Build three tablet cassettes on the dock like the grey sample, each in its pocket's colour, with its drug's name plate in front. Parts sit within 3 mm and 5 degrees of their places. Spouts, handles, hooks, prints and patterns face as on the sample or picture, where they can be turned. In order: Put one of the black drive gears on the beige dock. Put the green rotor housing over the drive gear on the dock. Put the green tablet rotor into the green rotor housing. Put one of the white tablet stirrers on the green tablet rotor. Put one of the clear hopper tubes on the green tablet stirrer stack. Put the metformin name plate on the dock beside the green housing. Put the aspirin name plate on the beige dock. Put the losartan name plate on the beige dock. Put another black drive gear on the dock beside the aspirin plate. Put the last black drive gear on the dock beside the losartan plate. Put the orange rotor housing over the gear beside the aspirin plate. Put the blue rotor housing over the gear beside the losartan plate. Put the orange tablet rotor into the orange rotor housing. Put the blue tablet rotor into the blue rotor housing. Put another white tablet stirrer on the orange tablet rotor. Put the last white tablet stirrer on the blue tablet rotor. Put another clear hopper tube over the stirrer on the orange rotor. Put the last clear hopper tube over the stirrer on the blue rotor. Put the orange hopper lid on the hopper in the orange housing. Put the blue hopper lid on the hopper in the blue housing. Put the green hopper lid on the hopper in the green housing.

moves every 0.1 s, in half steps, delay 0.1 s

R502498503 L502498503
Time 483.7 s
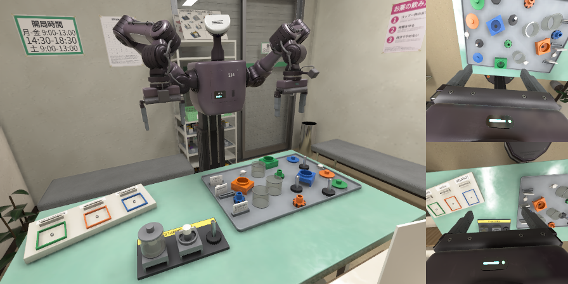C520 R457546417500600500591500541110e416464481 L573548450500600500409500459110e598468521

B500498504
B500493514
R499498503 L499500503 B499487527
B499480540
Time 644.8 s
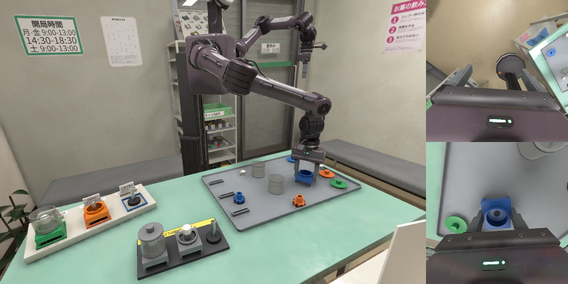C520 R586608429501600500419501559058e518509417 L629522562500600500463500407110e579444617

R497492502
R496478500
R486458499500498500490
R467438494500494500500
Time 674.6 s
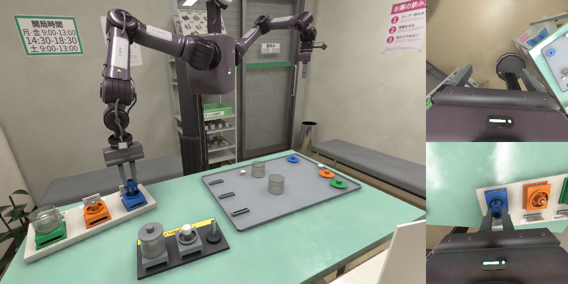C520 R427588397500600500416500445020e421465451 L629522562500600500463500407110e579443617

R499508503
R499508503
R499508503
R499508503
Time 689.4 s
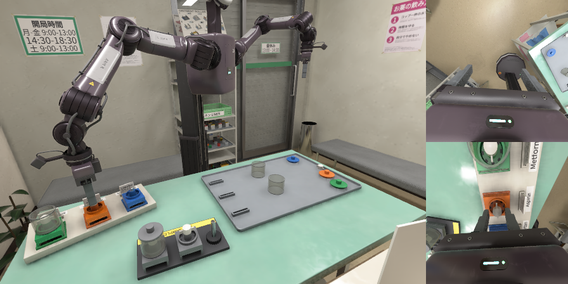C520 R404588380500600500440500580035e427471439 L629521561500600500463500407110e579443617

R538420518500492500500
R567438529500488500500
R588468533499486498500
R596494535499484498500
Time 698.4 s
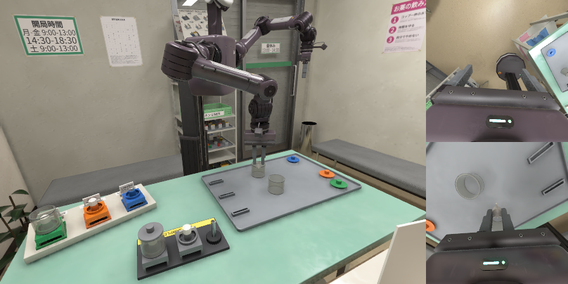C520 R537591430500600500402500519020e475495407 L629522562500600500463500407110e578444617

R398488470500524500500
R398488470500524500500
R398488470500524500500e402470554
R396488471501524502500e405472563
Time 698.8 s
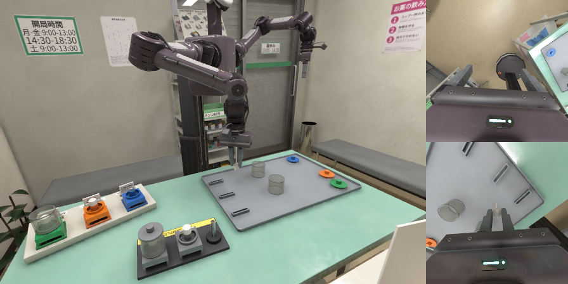C520 R514589423500600500407500536020e451488415 L629521562500600500463500407110e579444617

R399490472500524500500e415468569
R396490471498524501500e428466571
R396488471498524501500e439470574
R398488470500524500500e447472574
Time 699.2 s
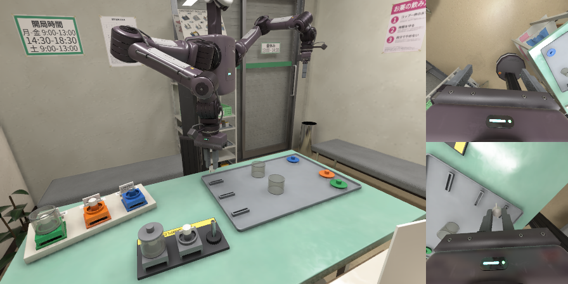C520 R489586416500600500417501555020e428479435 L629522562500600500463500407110e579444617

R398488470501522502500e456476569
R398488470500522500500
R399488472500520500500
R399488472500520500500
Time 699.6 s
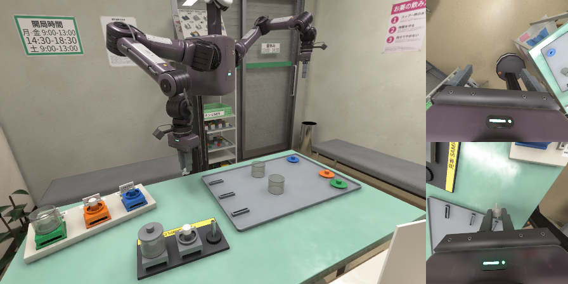C520 R466584409500600500427500568020e420473450 L629522562500600500463500407110e579444616

R399490472500520500500
R396490471498520501500e509456516
R396494471498516501500e525436495
R398498470500512500500e524452486
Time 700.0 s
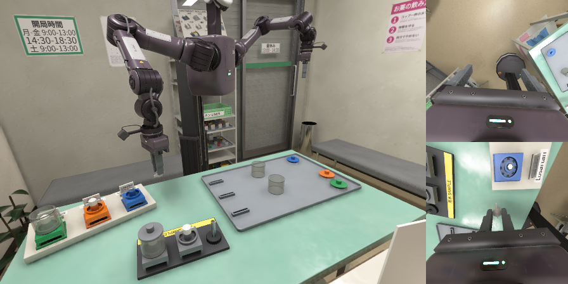C520 R447582403500600500437500577020e419467455 L629521562500600500463500407110e579444616

R409506473
R424516479
R446520487
R474518494
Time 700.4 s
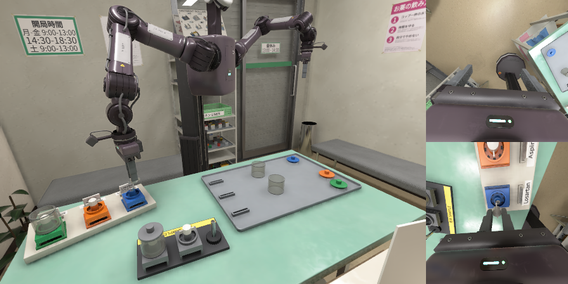C520 R428585398501600500440500580020e422462452 L629522561500600500463500407110e579444616

R493512499
R498506504
R497502502
R498500501
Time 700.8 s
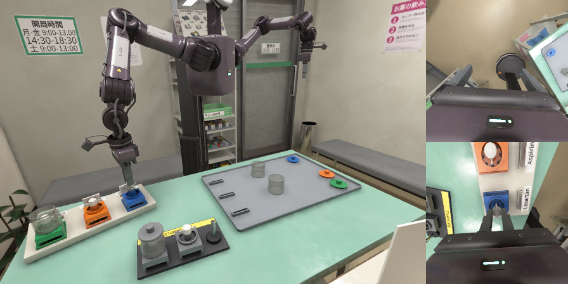C520 R426587397500600500440500580020e422464451 L629522562500600500463500407110e579444616

hold
hold
hold
hold
hold
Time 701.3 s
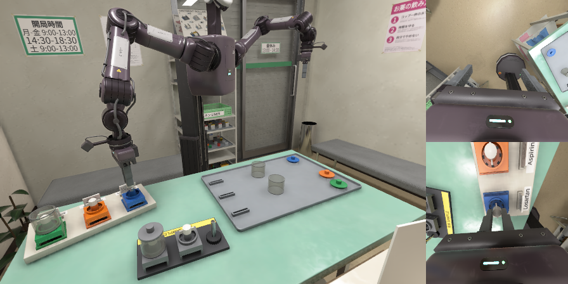C520 R426587397500600500440500580020e422464450 L629522562500600500463500407110e579444616

R501498506
hold
hold
hold
hold
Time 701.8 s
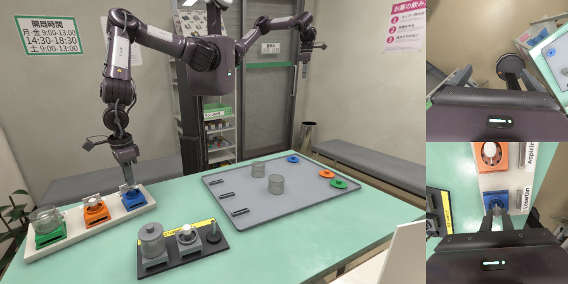C520 R426587397500600500440500580020e422464451 L629522562500600500463500407110e579444616

R500502500
R502506499
R501508502
R499510503
R499510503
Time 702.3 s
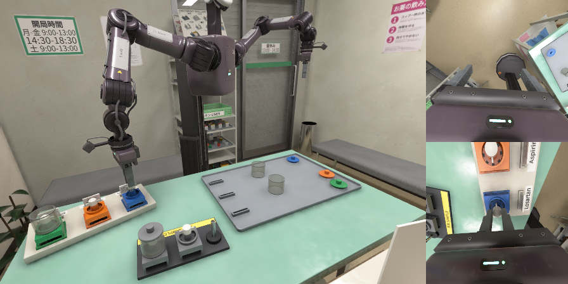C520 R427589397500600500440500580020e422465450 L629522561500600500463500407110e579444616

R499510503
R499510503
R499512503
R499514503
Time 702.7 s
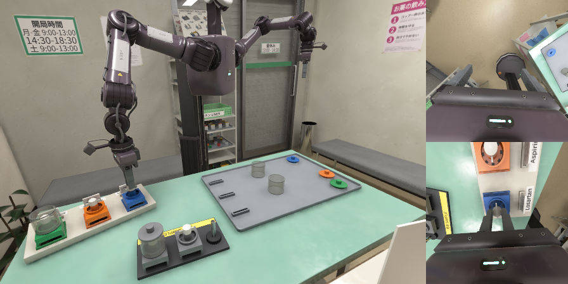C520 R427590397500600500440500580020e422466449 L629522562500600500463500407110e579444616

R499512503
hold
hold
hold
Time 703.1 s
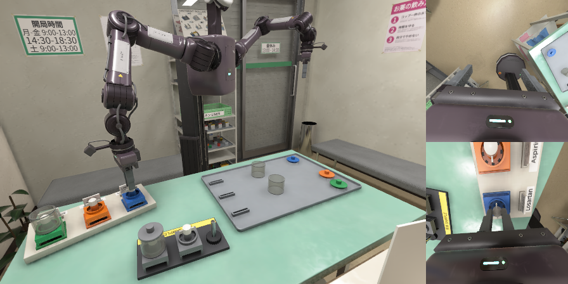C520 R427591397500600500440500580020e422467449 L629522562500600500463500407110e579444616

R499506503500500500540
R499500503500500500540
R499498503502500499540
R498498504502500499540
R498496504500500500533
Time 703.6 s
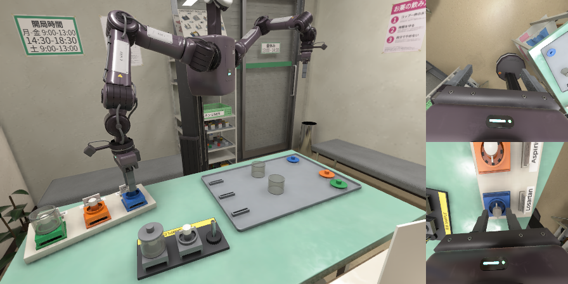C520 R427591397500600500440500580054e422466449 L629521561500600500463500407110e579444616

R500494504
R500484504
R503470505
R528460514
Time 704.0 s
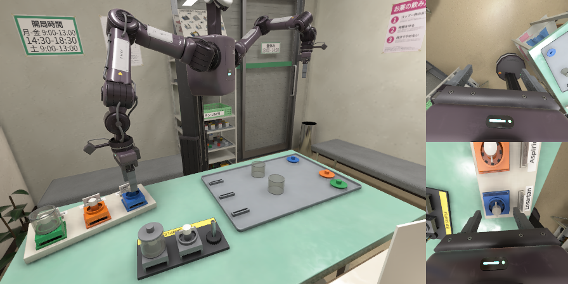C520 R427589397500600500440500580072e422465449 L629522562500600500463500407110e579444616

R559460526
R581476537e509472508
R593496542e512484493
R598508543
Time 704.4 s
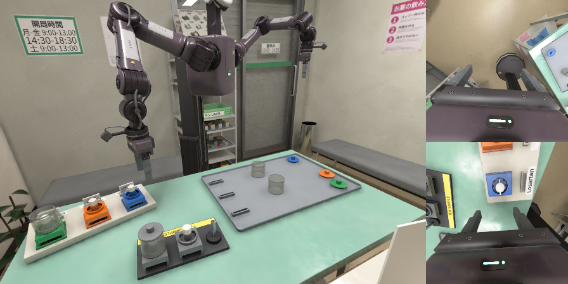C520 R444583404500600500440500580072e424459452 L629522562500600500463500407110e579445616

R598512543
R595514542
R597512541
R598512543
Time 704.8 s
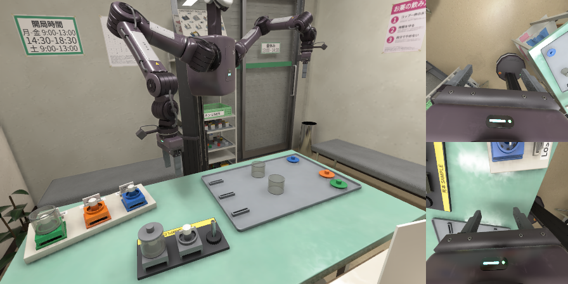C520 R463585412500600500440500580072e425461448 L629522562500600500463500407110e579444616

R596512544e516538447
R597512541
R597512541
R596512544
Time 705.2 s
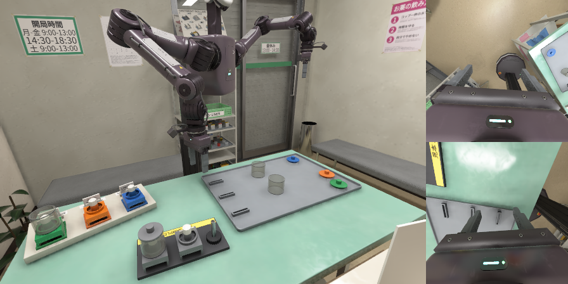C520 R487589422500600500440500580072e432471433 L629522562500600500463500407110e579444616

R596510544
R595510542
R596512544
R598512543
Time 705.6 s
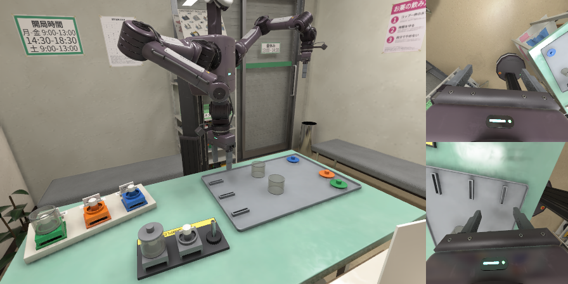C520 R506591430500600500440500580072e443479421 L629522562500600500463500407110e579444617

R597512541
R595512542
R594510543
R582508539e603542483
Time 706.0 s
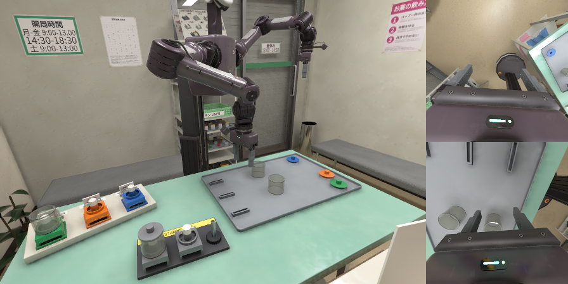C520 R528594439500600500440500580072e465494409 L629522562500600500463500407110e579444617

R566508531
R544504521
R524502514
R510500506
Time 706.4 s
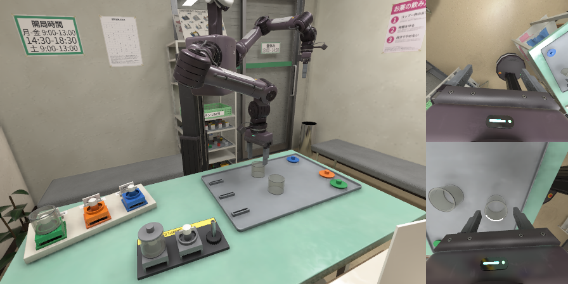C520 R542595445500600500440500580072e484501407 L629522562500600500463500407110e578444617

R501500502
hold
hold
hold
hold
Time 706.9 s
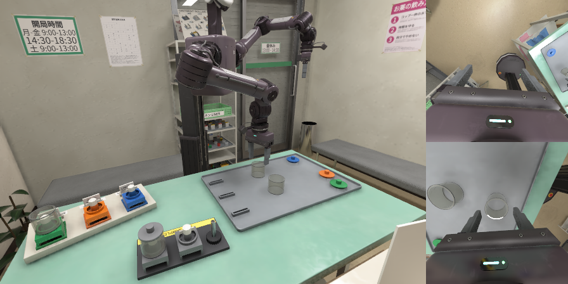C520 R542596445500600500440500580072e485501407 L629522562500600500463500407110e578444617

R497500499
R496500498
hold
hold
hold
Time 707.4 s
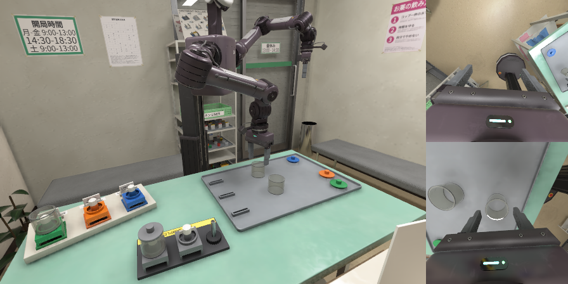C520 R542596445500600500440500580072e484501407 L629522562500600500463500407110e579444617

R498510504
R498522504
R497530502
R498532501
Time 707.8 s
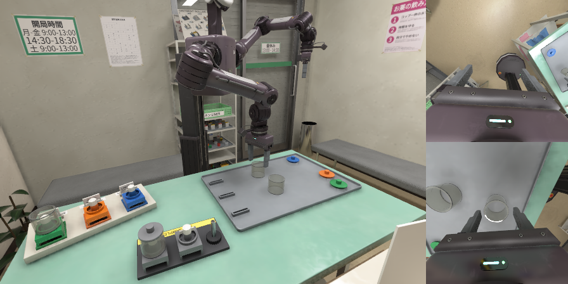C520 R542599445500600500439500580072e485502407 L629522562500600500463500407110e578444617

R500524500
R498514501
hold
hold
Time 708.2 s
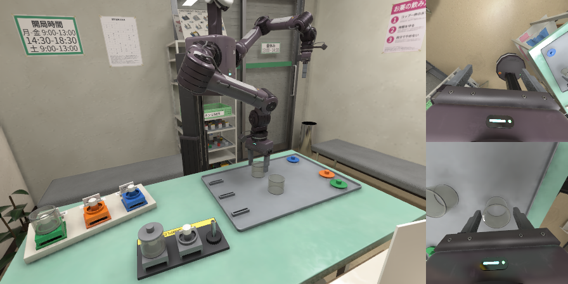C520 R542604445500600500440500580072e486504407 L629522562500600500463500407110e578444617

hold
hold
R498498501500502500477
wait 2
R498500501
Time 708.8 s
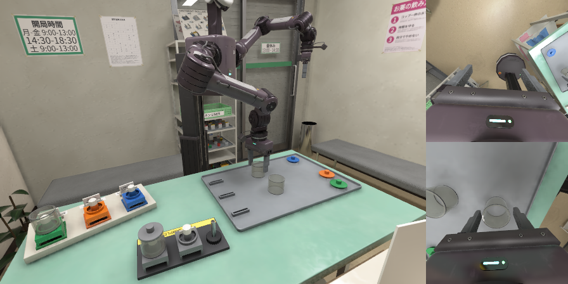C520 R542604445500600500440500580072e486504407 L629522562500600500463500407110e578444617

hold
hold
R498498501
R496486500
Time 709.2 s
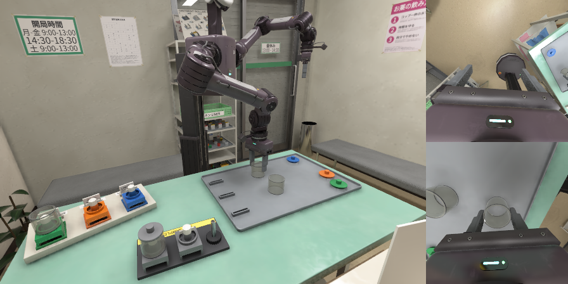C520 R542604445500600500440500580057e486504407 L629522562500600500463500407110e578444617

R489470497499500498490
R464454486
R439446473
R417452464
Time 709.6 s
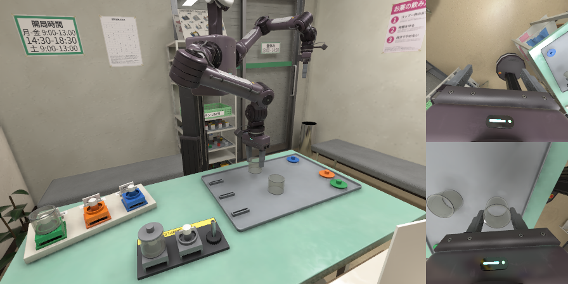C520 R537597443501600500440501580056e480501407 L629522562500600500463500407110e578444617

R407462458
R404472456
R404480456
R402484457e400448559
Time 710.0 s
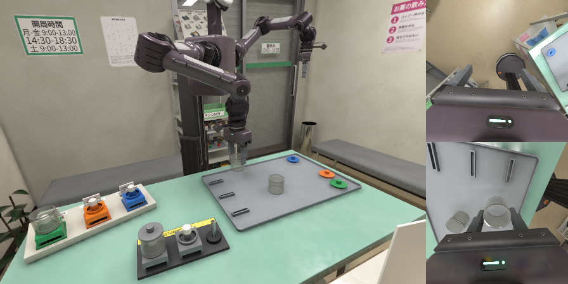C520 R514589432501600500440501580056e450485415 L629521562500600500463500407110e579444617

R402484457e408452568
R402486457e420454573
R399486456e436456573
R401484455e449458573
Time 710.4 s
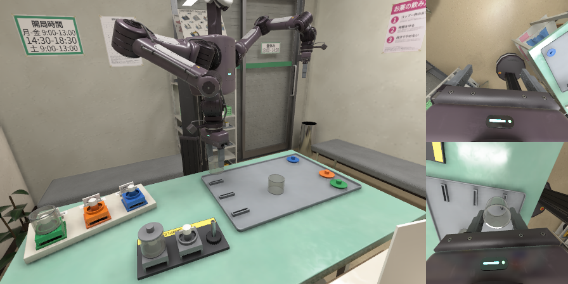C520 R495586423501600500440500580056e435477428 L629522562500600500463500407110e579444617

R401484455e459462569
R401484455e470468561
R403486454e479472551
R401486455e485476543
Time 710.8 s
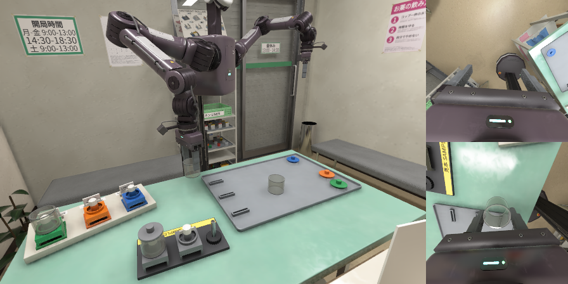C520 R471582412501600500440500580056e423466446 L629522562500600500463500407110e579444616

R401484455e490480535
R400484458e493482529
R402486457e498486517
R401484455e503490505
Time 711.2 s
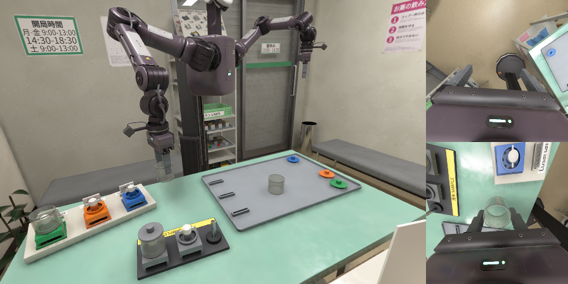C520 R452580403501600500440500580056e422463452 L629522562500600500463500407110e579444616

R402484457499500503500e504492500
R402486457e505496493
R404486456e505502485
R402488457
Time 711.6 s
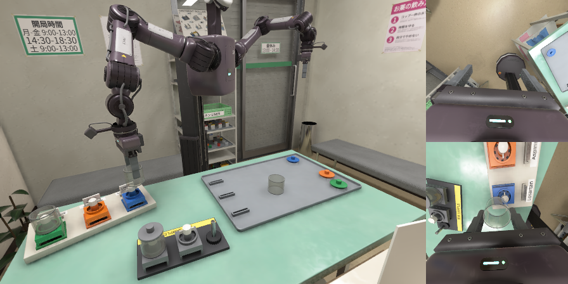C520 R430577393500600500440500580056e422461453 L629521562500600500463500407110e579444616

R402494457
R403504459
R411516461
R441538474
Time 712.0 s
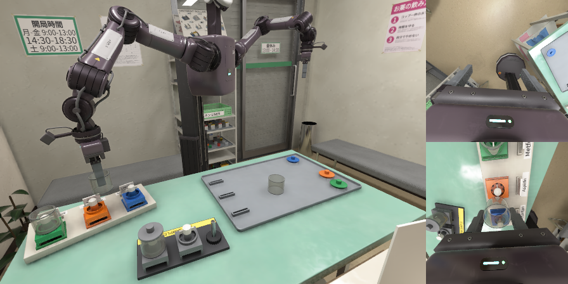C520 R409577383500600500440500580056e425464446 L629522562500600500463500407110e579444616

R473554490
R493546499
R499526503
R500512504
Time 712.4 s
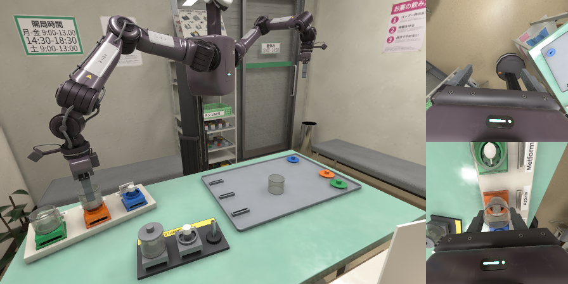C520 R403587380500600500440500580056e426472440 L629521561500600500463500407110e579444616

R499504503
R499502503
R499500503
hold
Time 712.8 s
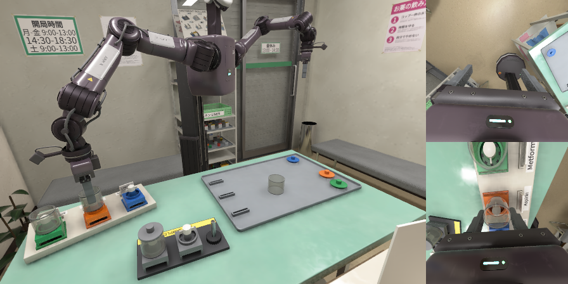C520 R403588380500600500440500580056e426474439 L629522562500600500463500407110e579444616

hold
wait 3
R498496505
hold
hold
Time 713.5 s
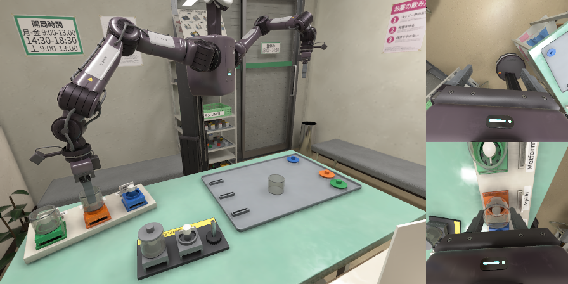C520 R403588380500600500440500580056e426473439 L629522562500600500463500407110e579444616

hold
R500502500
R502506499
R502508499
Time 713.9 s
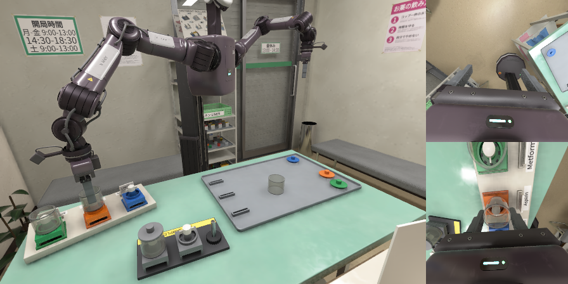C520 R404588380500600500440500580056e426474439 L629522562500600500463500407110e579444616

R501508502
R499508503
R499508503499498498500
R499508503
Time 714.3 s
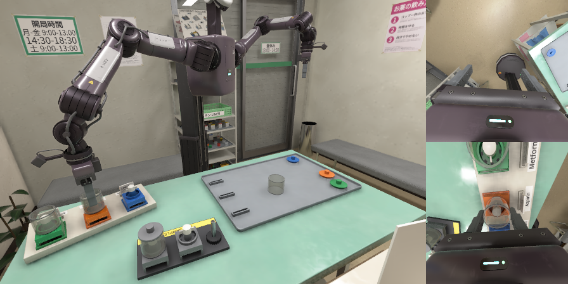C520 R404590380500600500440500580056e426475439 L629522562500600500463500407110e579444616

R499510503500500500500
R498512501
R498512501
R499514503
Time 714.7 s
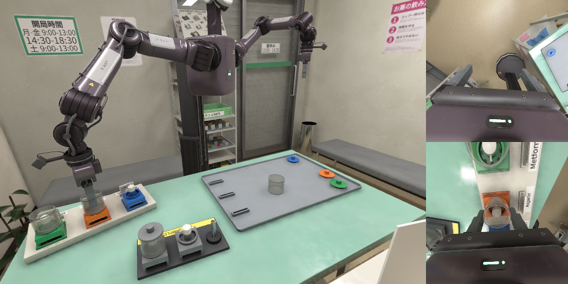C520 R404591380500600500440500580056e426476438 L629522562500600500463500407110e579444616

hold
hold
R499506503499500498516
R499500503
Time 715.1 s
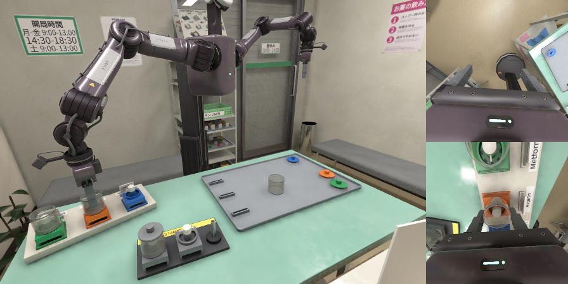C520 R404591380500600500440500580056e426476437 L629522562500600500463500407110e579444616

hold
R499500503500500500500
R499496503
R499492503
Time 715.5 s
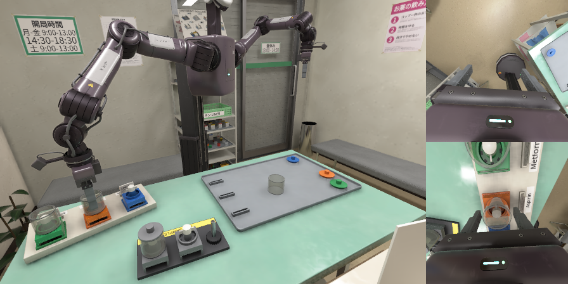C520 R404592380500600500440500580072e426476438 L629521561500600500463500407110e579444616

R499482503
R500468504
R503444510
R511426519
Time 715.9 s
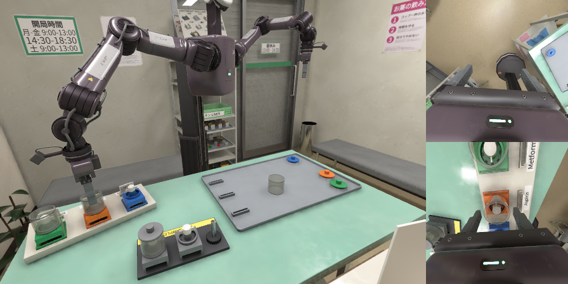C520 R404585380500600500440500580072e426471440 L629521561500600500463500407110e579444616

R529430543e487446554
R547448567
R559474579
R566496580e498460549
